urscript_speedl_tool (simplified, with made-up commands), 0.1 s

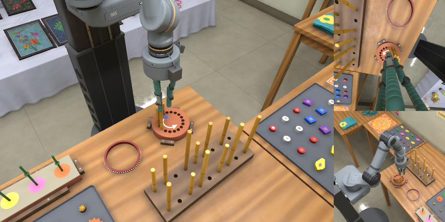R -17 577 536, 1 100 -1, -99 0 -12, 24. Base. Camera 752, 0 75 66, 100 1 0

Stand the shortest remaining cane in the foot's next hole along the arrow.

speedl(in_tool([0.150, -0.092, -0.093, 0.00, 0.00, 0.00]), a=5)
rq_move(207)
set_base([0.000, 0.000, 0.00])
